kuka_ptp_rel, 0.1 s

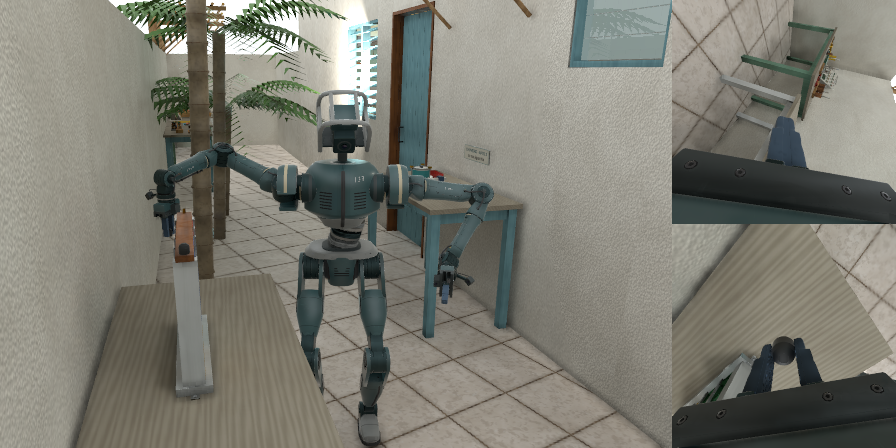R joints 54 128 -70 95 -70 80 74, 155 -655 275, -1 -1 -100, -97 26 1, 26. L joints 25 88 -82 120 -70 -38 49, 400 345 104, 91 -24 -34, 33 -9 94, 0. Torso joints 368. Base. Camera 2133 -52 865, -96 1 -27, 1 100 0

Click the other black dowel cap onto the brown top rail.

R: PTP_REL {A1 -1.14, A2 -1.05, A3 5.54, A4 -0.09, A5 0.24, A6 3.87, A7 2.76}
R: GRIP(0.0)
L: PTP_REL {A1 0.01, A2 0.04, A3 0.01, A4 0.05, A5 0.04, A6 0.01, A7 -0.04}
